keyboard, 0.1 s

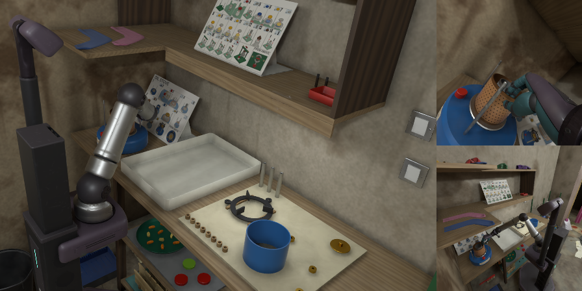R -379 836 1806, -33 83 45, -46 -56 69, 1, tips 15 39 124, 24 55 125, 6 55 125, -10 43 56, -22 42 51. Base. Camera 1008, 4 46 88, 100 -9 0

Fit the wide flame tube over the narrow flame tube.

> z6 thumb 0 -3 0 index 0 3 0 middle 0 2 0
